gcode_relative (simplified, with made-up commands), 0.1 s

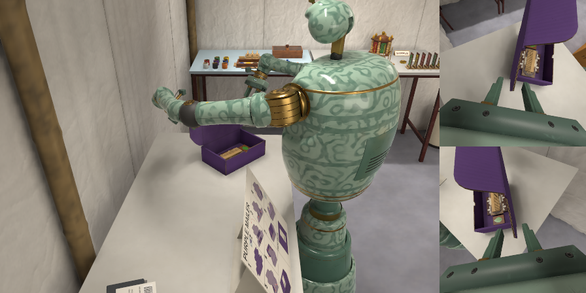R 610 -149 218, -3 61 -79, 100 5 1, 40. L 600 213 215, 2 -59 -81, -100 -4 0, 40. Base. Camera -644 1021 982, 68 -53 -51, -63 -78 -3

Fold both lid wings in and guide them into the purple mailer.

T1 G91 G1 X0.0 Y2.5 Z-4.6 A1.1 B0.1 C0.0 S0.0
T2 G91 G1 X0.3 Y-2.2 Z-4.5 A-1.2 B-0.2 C-0.1 S0.0
